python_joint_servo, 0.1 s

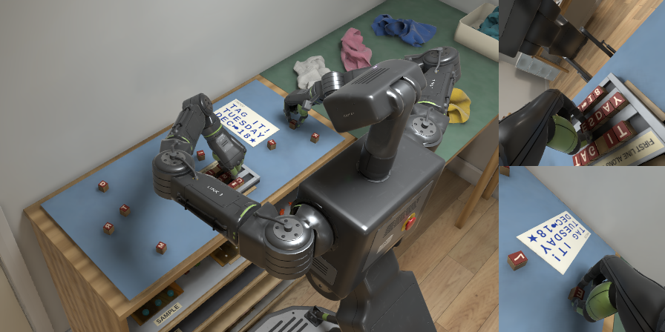R joints 97 72 -120 112 -129 40 -126, 478 -334 38, 0 0 -100, 99 10 0, 7, tips 15 30 124, 16 60 125, 6 44 67, -10 40 59, -21 40 53. L joints 83 7 -98 62 124 -91 -132, 441 -21 53, 4 -24 -97, 100 1 4, 7, tips 15 -31 124, 15 -61 126, 7 -45 62, -10 -43 56, -22 -41 51. Torso joints 385. Base. Camera -299 727 1203, 46 -51 -73, -70 -71 6
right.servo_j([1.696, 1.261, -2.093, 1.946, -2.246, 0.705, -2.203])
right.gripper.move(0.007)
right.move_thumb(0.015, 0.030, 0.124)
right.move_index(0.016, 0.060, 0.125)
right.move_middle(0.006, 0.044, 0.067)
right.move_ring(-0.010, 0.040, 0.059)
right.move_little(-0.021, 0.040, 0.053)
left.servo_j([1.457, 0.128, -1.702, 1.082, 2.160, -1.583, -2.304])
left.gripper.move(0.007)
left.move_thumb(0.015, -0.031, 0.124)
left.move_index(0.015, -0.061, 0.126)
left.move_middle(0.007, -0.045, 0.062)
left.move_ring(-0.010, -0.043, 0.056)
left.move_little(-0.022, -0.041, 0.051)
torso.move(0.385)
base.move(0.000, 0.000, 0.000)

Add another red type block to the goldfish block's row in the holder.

right.gripper.move(0.000)
right.move_thumb(0.016, 0.044, 0.120)
right.move_index(0.018, 0.046, 0.120)
right.move_middle(0.006, 0.044, 0.064)
right.move_ring(-0.010, 0.041, 0.058)
right.move_little(-0.021, 0.041, 0.051)
left.gripper.move(0.000)
left.move_thumb(0.017, -0.046, 0.120)
left.move_index(0.018, -0.047, 0.120)
left.move_ring(-0.010, -0.043, 0.055)
left.move_little(-0.021, -0.041, 0.052)
